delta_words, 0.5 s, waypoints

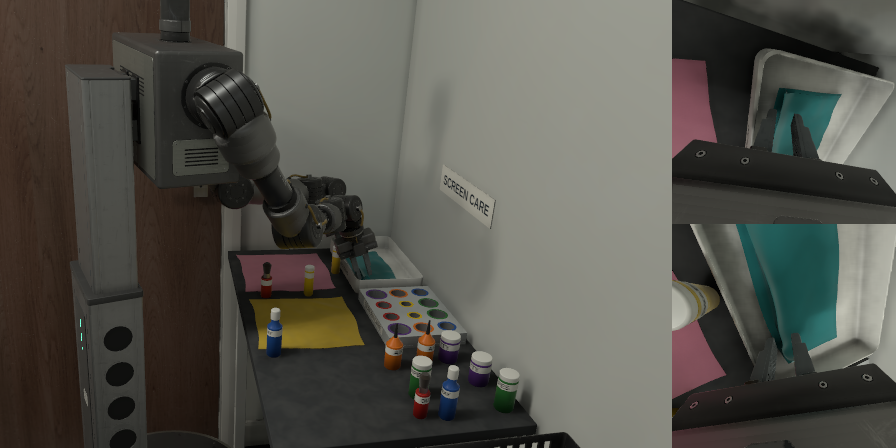R 136 763 1690, 33 94 8, 91 -34 23, 22. L 94 762 1855, 33 94 8, 91 -34 23, 22. Base. Camera 797, 3 34 94, 100 -7 0

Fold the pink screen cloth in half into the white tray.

R left 9 up 30 near 2 L left 9 up 29 near 3 tipaway 0 B500500500
